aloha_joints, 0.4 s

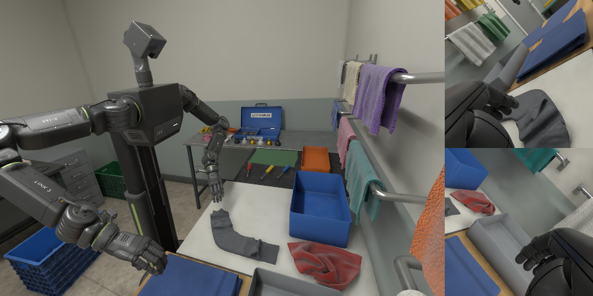R joints 73 109 -112 113 -25 7 99, 358 -463 1002, 25 7 -97, 93 25 26, 60, tips 12 3 104, 17 76 105, 3 76 105, -11 77 102, -24 77 91. L joints 31 43 -92 117 -15 -30 57, 314 -11 876, 18 -29 -94, -50 80 -34, 81, tips 13 9 103, 18 -88 105, 3 -89 105, -11 -90 102, -24 -87 86. Torso joints 856. Base. Camera 701 -718 1447, -38 84 -38, 92 38 -9
[0.540, 0.745, -1.600, 2.042, -0.268, -0.518, 0.990, 1.00, 0.013, 0.009, 0.103, 0.018, -0.088, 0.105, 0.003, -0.089, 0.105, -0.011, -0.090, 0.102, -0.024, -0.087, 0.086, 1.273, 1.906, -1.952, 1.979, -0.432, 0.114, 1.722, 0.74, 0.012, 0.003, 0.104, 0.017, 0.076, 0.105, 0.003, 0.076, 0.105, -0.011, 0.077, 0.102, -0.024, 0.077, 0.091, 0.856, 0.000, 0.000, 0.000]

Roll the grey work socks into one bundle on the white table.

[0.590, 0.720, -1.635, 2.039, -0.196, -0.568, 0.960, 0.61, 0.013, -0.010, 0.105, 0.017, -0.067, 0.106, 0.003, -0.070, 0.105, -0.010, -0.070, 0.102, -0.023, -0.073, 0.091, 1.273, 1.906, -1.952, 1.979, -0.432, 0.114, 1.722, 0.74, 0.012, 0.003, 0.104, 0.017, 0.075, 0.105, 0.003, 0.076, 0.105, -0.011, 0.076, 0.102, -0.023, 0.077, 0.091, 0.856, 0.000, 0.000, 0.000]
